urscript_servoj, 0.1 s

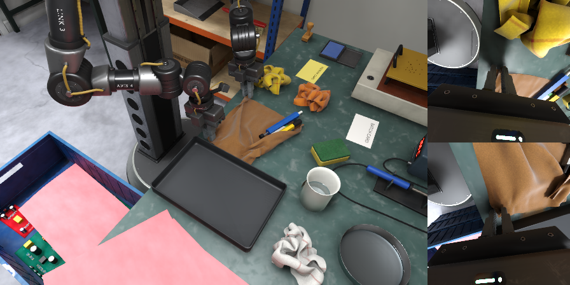R joints -11 18 -43 110 16 -83 -60, 294 -155 16, 18 0 -98, 98 -1 18, 12. L joints 0 15 -56 105 2 -87 -35, 296 74 16, 17 0 -98, 98 -1 17, 12. Torso joints 865. Base. Camera 637 -634 741, -35 51 -79, 83 56 0
servoj([-0.1839, 0.3115, -0.7464, 1.9258, 0.2776, -1.4536, -1.0441]) # right
rq_move(226) # right
servoj([0.0021, 0.2611, -0.9851, 1.8263, 0.0403, -1.5134, -0.6110]) # left
rq_move(227) # left
set_torso([0.865])
set_base([0.000, 0.000, 0.0000])

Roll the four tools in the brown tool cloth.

servoj([-0.1849, 0.3242, -0.7655, 1.9347, 0.2851, -1.4532, -1.0282]) # right
rq_move(224) # right
servoj([0.0074, 0.2718, -1.0091, 1.8342, 0.0474, -1.5138, -0.5935]) # left
rq_move(217) # left
